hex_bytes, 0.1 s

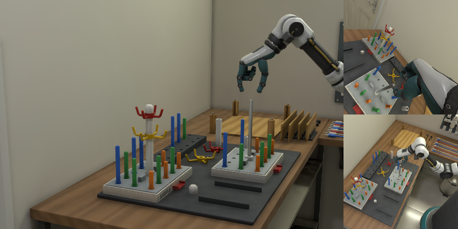R 247 266 1563, -6 100 0, -100 -6 6, 24, tips 15 20 124, 15 74 126, 6 43 74, -10 40 66, -22 39 59. Base. Camera 541, 0 22 98, 100 0 0

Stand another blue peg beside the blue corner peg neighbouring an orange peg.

7FE80A807800800800C128008008008008008008008008008008008008008008008A27C7834
